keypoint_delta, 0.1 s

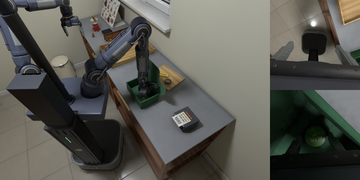R 32 912 684, 10 99 -3, -29 0 -96, 66. L -475 562 1026, 0 100 0, 100 0 -3, 110. Base. Camera 936, -4 77 64, 100 6 0

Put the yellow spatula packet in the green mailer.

R500468500500499500500499500 L500500500500500500500500500 B500500500
